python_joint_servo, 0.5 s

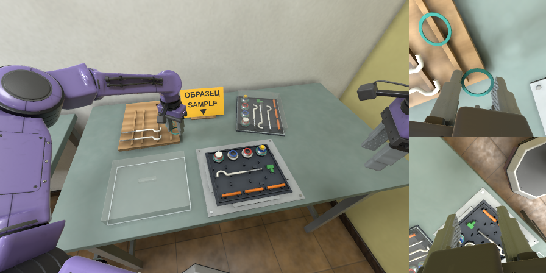R joints 151 60 49 108 80 119 -80, 440 -298 1110, 0 0 -100, -98 20 0, 50. L joints 120 30 40 78 -33 -77 39, 593 243 915, 0 0 -100, -20 -98 0, 41. Torso joints 719. Base. Camera 127 18 1433, 65 15 -74, 22 -98 0
right.servo_j([2.636, 1.048, 0.852, 1.881, 1.390, 2.070, -1.394])
right.gripper.move(0.050)
left.servo_j([2.095, 0.516, 0.691, 1.365, -0.569, -1.351, 0.680])
left.gripper.move(0.041)
torso.move(0.719)
base.move(0.000, 0.000, 0.000)

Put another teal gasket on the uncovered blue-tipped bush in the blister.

right.servo_j([2.636, 1.049, 0.852, 1.882, 1.389, 2.069, -1.394])
left.servo_j([2.079, 0.210, 0.809, 1.376, -0.521, -1.333, 0.776])
left.gripper.move(0.038)
